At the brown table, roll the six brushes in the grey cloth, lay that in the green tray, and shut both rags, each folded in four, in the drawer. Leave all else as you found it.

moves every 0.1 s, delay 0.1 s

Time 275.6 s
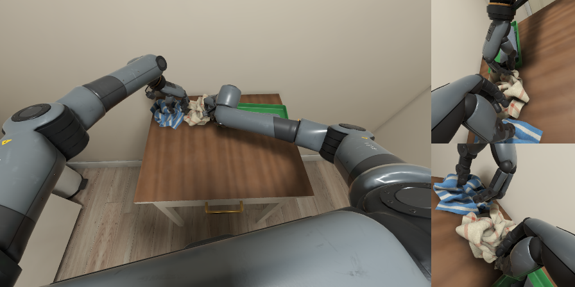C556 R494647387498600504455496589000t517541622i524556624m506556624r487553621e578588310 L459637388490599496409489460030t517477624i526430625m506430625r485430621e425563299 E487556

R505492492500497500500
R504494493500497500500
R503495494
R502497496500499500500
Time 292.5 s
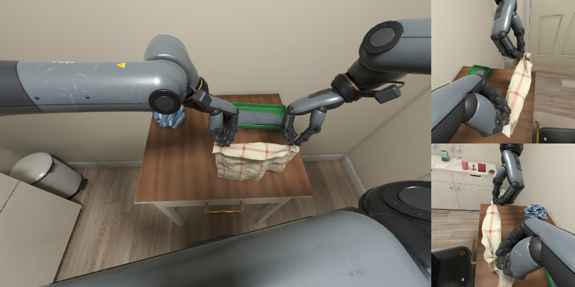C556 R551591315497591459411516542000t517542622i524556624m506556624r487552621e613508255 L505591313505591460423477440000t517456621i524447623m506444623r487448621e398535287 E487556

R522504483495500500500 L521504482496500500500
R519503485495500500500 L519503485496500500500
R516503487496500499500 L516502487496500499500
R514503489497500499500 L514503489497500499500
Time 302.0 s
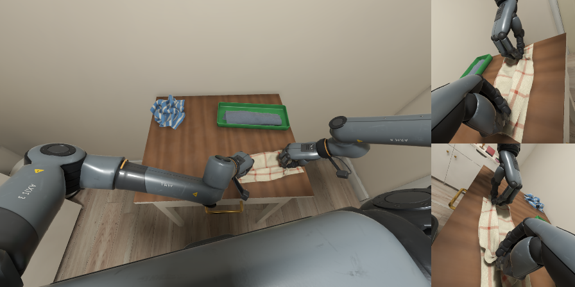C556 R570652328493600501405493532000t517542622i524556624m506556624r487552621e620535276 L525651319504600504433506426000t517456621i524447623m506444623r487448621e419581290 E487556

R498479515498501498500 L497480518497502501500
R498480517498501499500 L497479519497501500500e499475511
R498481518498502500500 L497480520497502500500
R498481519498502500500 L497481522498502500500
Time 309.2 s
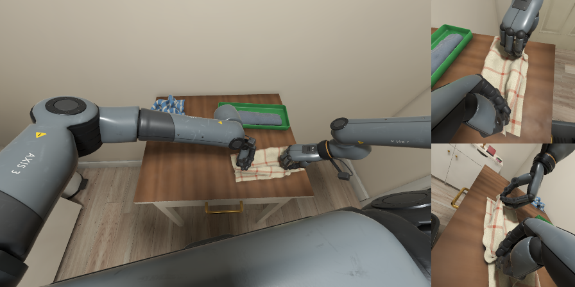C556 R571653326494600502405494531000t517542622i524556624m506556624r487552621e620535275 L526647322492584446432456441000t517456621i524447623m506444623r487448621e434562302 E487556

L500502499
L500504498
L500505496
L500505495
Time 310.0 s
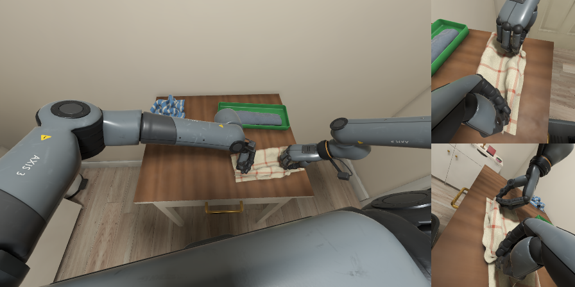C556 R571653326494600502405494531000t517542622i524556624m506556624r487552621e620535275 L526649320492583444433454442000t517456621i524447623m506444623r487448621e435564302 E487556

hold
hold
L500501500
hold
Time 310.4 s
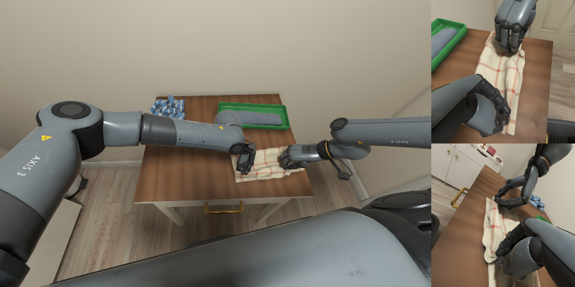C556 R571653326494600502405494531000t517542622i524556624m506556624r487552621e620535275 L526650320492583444433454442000t517456621i524447623m506444623r487448621e435564301 E487556

hold
hold
R500502500501499502500
R501503500502497504500
R501503500
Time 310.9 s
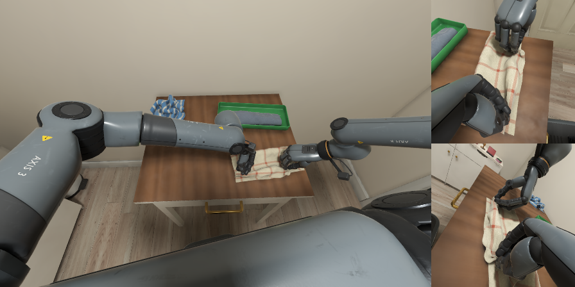C556 R571653326493600502405493531000t517542622i524556624m506556624r487552621e620536275 L526650320492583444433454442000t517456621i524447623m506444623r487448621e435564301 E487556

R500502500
R499501500500500501500
R500501500
R500501500
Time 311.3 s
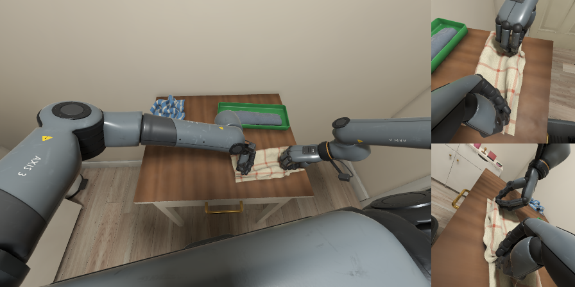C556 R571655326490599503405489529000t517542622i524556624m506556624r487552621e621537275 L526650320492583444433454442000t517456621i524447623m506444623r487448621e435564301 E487556

hold
hold
hold
R501501499t501506498i500495498m500499499r500502500
R503501499t500498500i500500499m500502500r500505500
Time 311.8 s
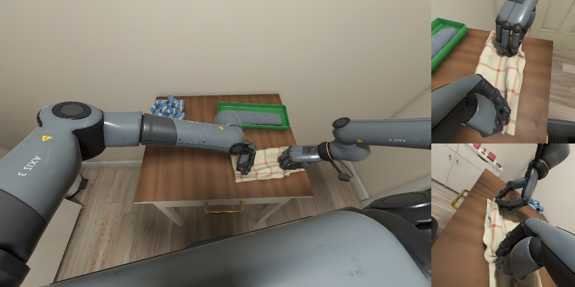C556 R571655327489599503405489529000t517542622i524556624m506556624r487552621e621538276 L526650320492583444433454442000t517456621i524447623m506444623r487448621e435564301 E487556

R503500499t500490501i501506500m500507501r499511500
R504500499t500491502i500503501m500504501r499507500
R504500499t500486502i501508501m500508501r499509500
R503501499i500503500m500503500r500503500
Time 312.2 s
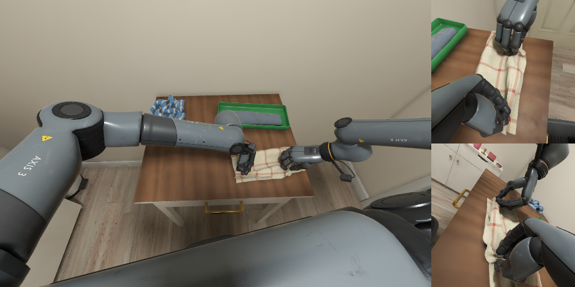C556 R572655326489599503405489529007t517537622i525561624m506561624r486561621e621537275 L526650320492583444433454442000t517456621i524447623m506444623r487448621e435564301 E487556

R503501499t499484501i501507500m500507500r499507500
R505501499t499489501i500501500m500501500r500501500
R505502499t499485500i501506500m500506500r499506500
R504502499t500489500i500502500m500503500r500502500
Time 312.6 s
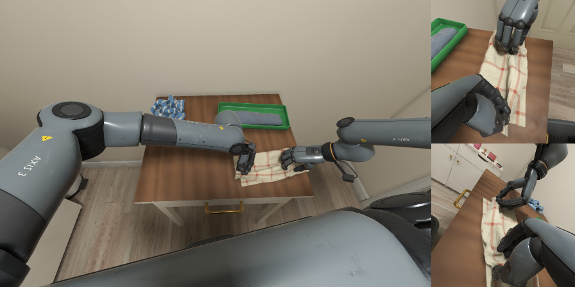C556 R574654326490599503405489529024t517525623i525566625m506566625r486567621e621537275 L526650320492583444433454442000t517456621i524447623m506444623r487448621e435564302 E487556

R504502499t500485500i501508500m500508500r499507500
R504502499t500490500i500503500m500503500r500503500
R504503498t500486500i501507500m500507500r499508500
R504503498
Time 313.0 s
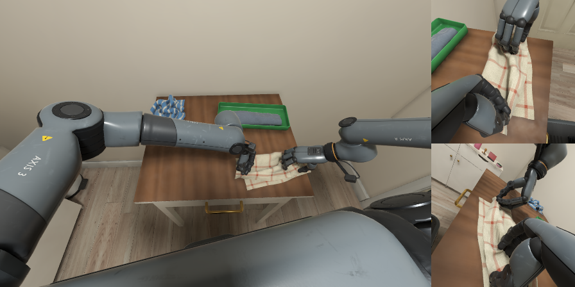C556 R575654325490599503405489529041t517516623i526573625m506573625r485573621e621536275 L526650320492583444433454442000t517456621i524447623m506444623r487448621e435564302 E487556

R504503499
hold
Rt500496501i500499500m500499500r500499500
Rt500506500i500496499m500498499r501493500
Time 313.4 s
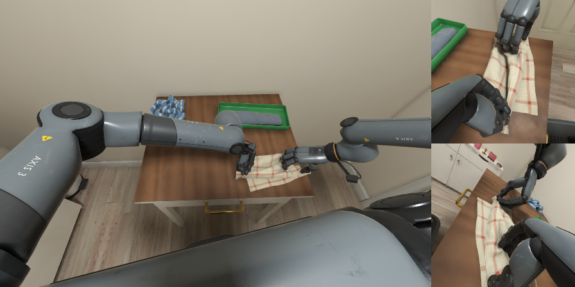C556 R576654325490599503405489529050t517510623i526577625m506578625r485578621e621536275 L526650320492583444433454442000t517456621i524447623m506444623r487448621e435564302 E487556

Rt501514499i499492499m500496499
Rt501517499i499492499m500496500
Rt501511499m500496500r500496500
Rt500506500i500496500m500496500r500495500
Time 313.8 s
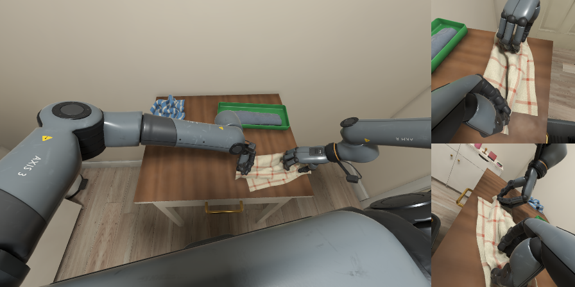C556 R577655325490599503405490529031t517524622i526569624m506573624r485571621e621536275 L526650320492583444433454442000t517456621i524447623m506444623r487448621e435564302 E487556

Rt500501500m500496500r501494500
Rt500499501
Rm500497500r500496500
hold
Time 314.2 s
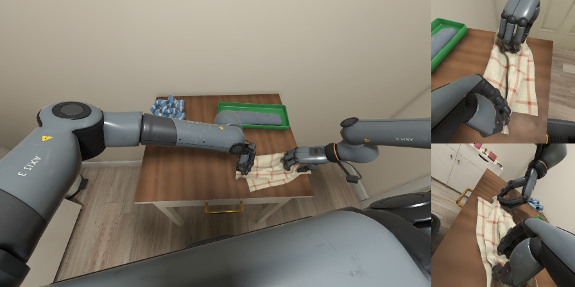C556 R577655325490599503405489529025t517526623i525566624m506569624r486565621e621536275 L526650320492583444433454442000t517456621i524447623m506444623r487448621e435564302 E487556

R499501500t499498500r500497500
R499500500
R499499500t500498501
Rt500498501
Ri500500501
Rm500499500r500499500
Ri500499500
Rm500499501
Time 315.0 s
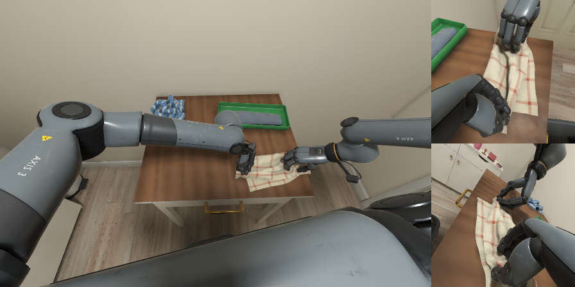C556 R576654325489599503405489529026t517524623i525566625m506567624r486561621e621536274 L526650320492583444433454442000t517456621i524447623m506444623r487448621e435564301 E487556

Ri500499500r500499500
Rm500499500
Rt500501500i500499500
R501500500
Rt500501500i500501500r500503500 L501500499
R502500500t500501500i500502500m500501500r499506500 L502499498
R503500499t500501500i500503500m500502500r499507500 L503499497
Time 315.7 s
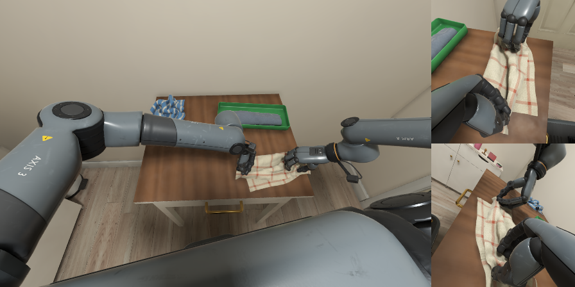C556 R576654325489599503405489529024t517525623i525566625m506566624r486562621e621536274 L526650319492583444433454442000t517456621i524447623m506444623r487448621e435564301 E487556

R504500499 L503500497
R505500500t500501500i500501500 L503500496e502497501
R505500500 L504500496e503497501
R504500499 L504500496
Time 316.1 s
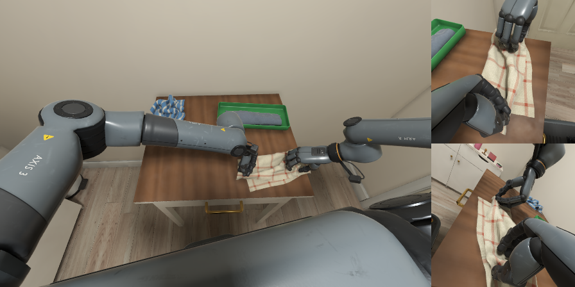C556 R578654325489599503405489529025t517526623i525568625m506568624r486568621e621536274 L527650318492583444433454442000t517456621i524447623m506444623r487448621e436563302 E487556

R504499499 L504500497
R503499500 L503500497
R502500500 L502500498
R501500500 L502500498
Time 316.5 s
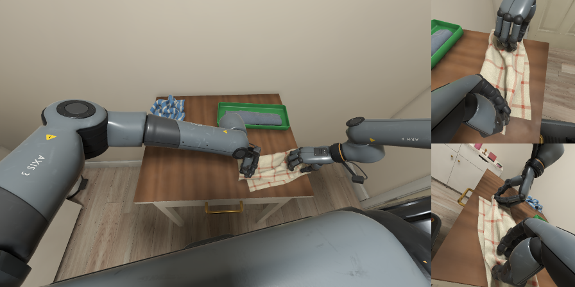C556 R580654325489599503405489529025t517526623i525568625m506568624r486568621e621536273 L529650317492583444433454442000t517456621i524447623m506444623r487448621e437563302 E487556

hold
hold
hold
R501500500 L500499499
L501499498
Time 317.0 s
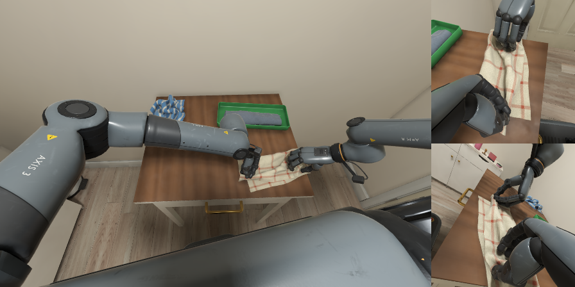C556 R580654325489599503405489529025t517526623i525568625m506568624r486568621e621536273 L529650316492583444433454442000t517456621i524447623m506444623r487448621e437563302 E487556

R502500500 L503500497
R503500500 L504500496
R504500500 L504500495
R503500500 L504500495
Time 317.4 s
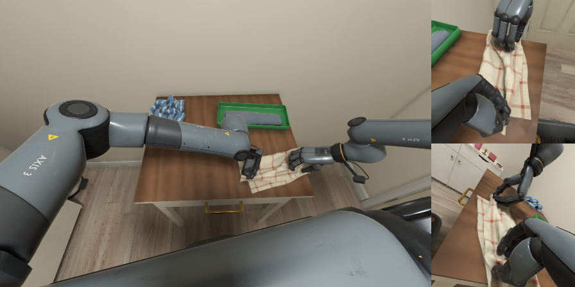C556 R581654325489599503405489529025t517526623i525568625m506568624r486568621e621536273 L531650315492583444433454442000t517456621i524447623m506444623r487448621e438564302 E487556

R503500499 L504500495
R503500499 L504500495
R503500500 L504500495
R503500500 L504500495
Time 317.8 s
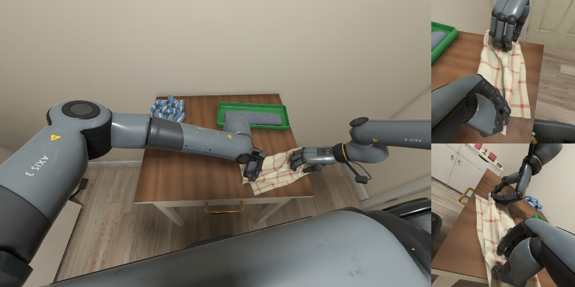C556 R583654324489599503405489529025t517526623i525568625m506568624r486568621e621536272 L532650313492583444433454442000t517456621i524447623m506444623r487448621e439564302 E487556

R503500500 L504500495
R503500500 L504500495
R503500500 L503500496
R503500499 L502500497
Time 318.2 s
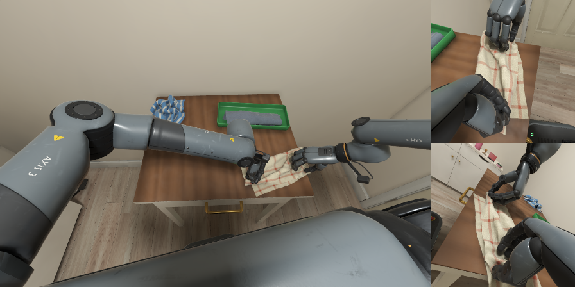C556 R584654325489599503405489529025t517526623i525568625m506568624r486568621e622537271 L534650311492583444433454442000t517456621i524447623m506444623r487448621e440564302 E487556

L502500498
L501500498
hold
R500500500
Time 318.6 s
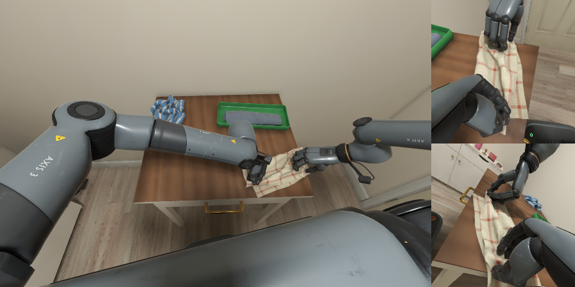C556 R585654324489599503405489529025t517526623i525568625m506568624r486568621e622537271 L535650310492583444433454442000t517456621i524447623m506444623r487448621e440564302 E487556

hold
L500500500
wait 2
R499496500500501499500t500497500i500502500m500502500r500503500
R499493500t500495500i500504500m500504500r500505500
R499492500499502498500
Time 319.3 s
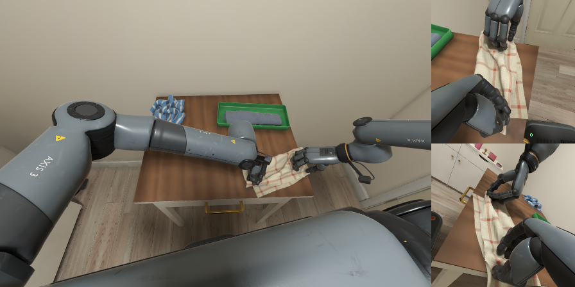C556 R585654325490599503405489529025t517526623i525568625m506568624r486568621e622536271 L535650310492583444433454442000t517456621i524447623m506444623r487448621e440564302 E487556

R499491501499502498500
R499490501500502498500e499493494
R499492500500502498500e499493494
R496491499499503499500e501497490 L499498501501500499500
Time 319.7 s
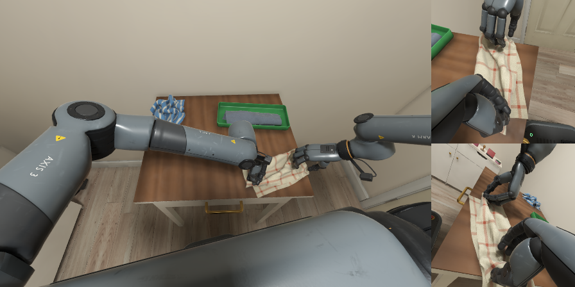C556 R584650325492600503405492531033t517522623i526572625m506572624r485573621e621532270 L535650310492583444433454442000t517456621i524447623m506444623r487448621e440564302 E487556

R495488501499503499500e506503479 L498496501503500499500
R498486502500504498500e509509470 L498495501504500499500
R498484504500506498500e508510469 L497491503507500498500
R496483505500508499500e506511471 L495485505511501497500e486485502
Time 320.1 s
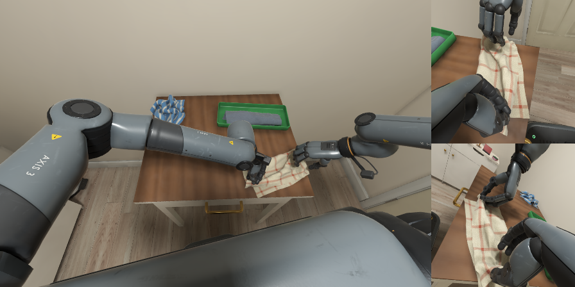C556 R583645325495600502407495536034t517522623i526572625m506572624r485573621e623533262 L535649310493585447432457440000t517456621i524447623m506444623r487448621e439563302 E487556

R494482506500509499500e505511473 L492482508513501497500e484482502
R493482507500509499500e503509478 L490482510512500498500
R493485506500508500500e502508483 L487483513510500499500
R494488505500507500500e501506487 L486484515509500500500
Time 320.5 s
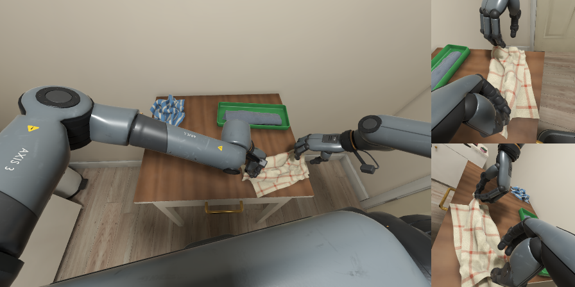C556 R580637328496600502412496547034t517522623i526572625m506572624r485573621e625537251 L531642314496593463430471434000t517456621i524447623m506444623r487448621e432556303 E487556

R496491504500505500500e501506490 L486485516508499501500
R498494502500503500500e501505491 L486486517508499501500
R498496501501502500500e500502496 L486486517509500501500
Re500501498 L486486516509500501500
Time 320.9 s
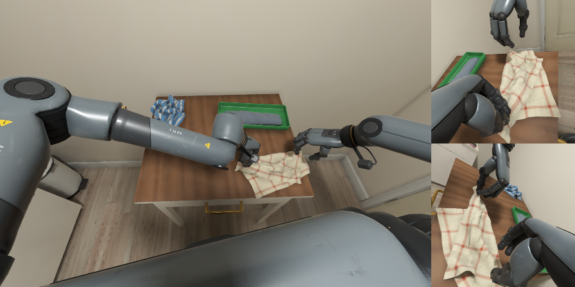C556 R579634330496600502416496554034t517522623i526572625m506572624r485573621e626540246 L525636322496597476431480431000t517456621i524447623m506444623r487448621e426552302 E487556

L486486516508500501500
L486487517508500501500
L487490518506499501500
L487492520503499502500
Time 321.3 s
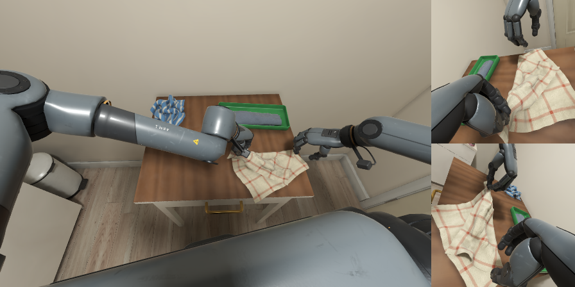C556 R578633330497600503416496555034t517522623i526572625m506572624r485573621e626540245 L519630329494599488431488429000t517456621i524447623m506444623r487448621e421548300 E487556

L487495521499500503500
L487497523497500504500
L488499523496500505500
L488500524496500505500e510489503
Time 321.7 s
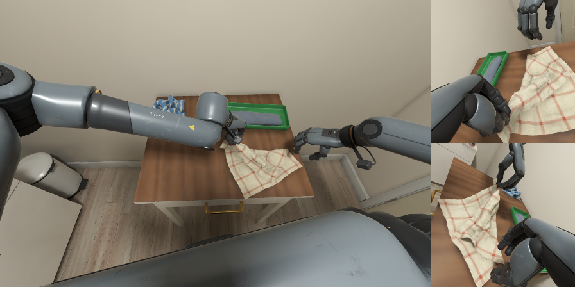C556 R578633330497600503416496555034t517522623i526572625m506572624r485573621e626540245 L513627339490599489432485428000t517456621i524447623m506444623r487448621e420544300 E487556

L488500524495500504500e511490503
L488500523495500504500
L487500523496500504500
L487500524496501504500
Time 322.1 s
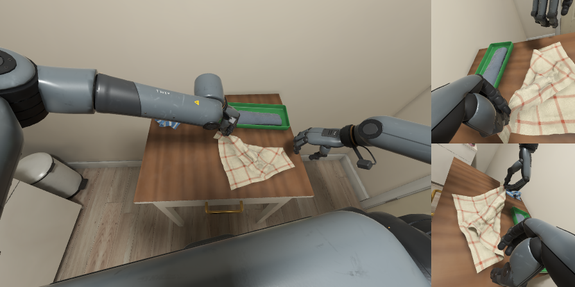C556 R578633330497600503416496555034t517522623i526572625m506572624r485573621e625540245 L508627349484597482434476429000t517456621i524447623m506444623r487448621e424540302 E487556

L489501521496500504500
L491500517497500503500
L493500512498500503500
L495500508499500502500
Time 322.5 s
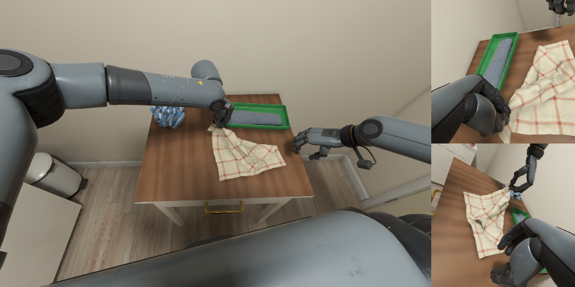C556 R578633330497600503416496555034t517522623i526572625m506572624r485573621e626540245 L503627358479595476435468431000t517456621i524447623m506444623r487448621e428542303 E487556

L498500504
hold
hold
R500500500
L499503502t503484493i499510496m500505498
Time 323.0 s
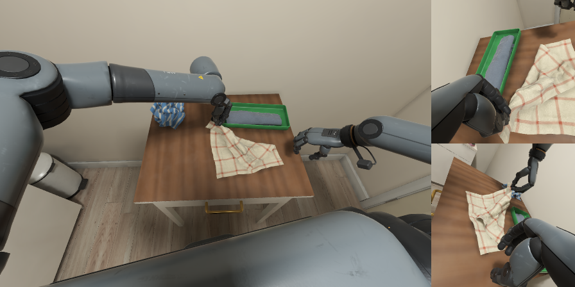C556 R578633330497600503416496555034t517522623i526572625m506572624r485573621e626540245 L502627360477594475435466432000t517456621i524447623m506444623r487448621e430543303 E487556

L497506503499500501500t505474486i499516492m500508496
L496511504t505473485i499517492m500509496
L496515506499500501500
L495517507i499518492r500501500
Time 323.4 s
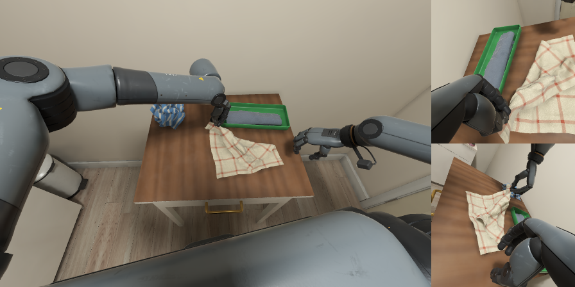C556 R578633330497600503416496555034t517522623i526572625m506572624r485573621e626540245 L500631362476594474436465432000t516454620i524447623m506443624r487448621e431545303 E487556

L494517507499500501500t505475486m500511495e507507500
L495515505e507508501
L496511504500500501500t505475486i498519491r500501500e504507500
L497508503t505475486m500512495
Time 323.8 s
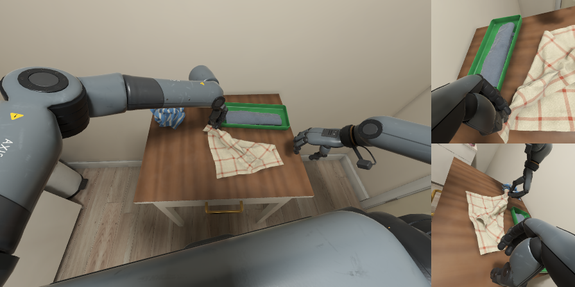C556 R578633330497600503416496555034t517522623i526572625m506572624r485573621e626540245 L498638364475593473436463433000t516453620i524447624m506444624r487449621e434549304 E487556

Rr500499500 L497505503t505476487m500511495
R498500500 L497503503t504485493i499512494m500506496r500497500
R496501501e500503504 L498503503t502504501i500498499m500497499r499489500
R494502502500499500500t500501500e500505505 L499502502t501518504i501488501m500491500r499485500
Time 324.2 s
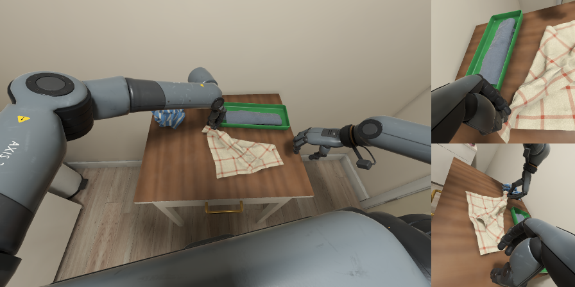C556 R578633330497600503416496555034t517521623i526572625m506572624r485572621e626540245 L497640366474593473436463433000t516453620i524447624m506444625r487449621e435551304 E487556

R492503503500498500500e501504505 L499500501t501512504i500496501m500497502r500496500
R490504503e500505509 L498493498502500498500t500512502i501493501m500495501r500496500
R490504503500498500500e500503510 L498487495505500496500t500511500i501491500m500492500r499492500
R489504503e500503510 L498489491505499495500t500512500i501489500m500489500r499490500
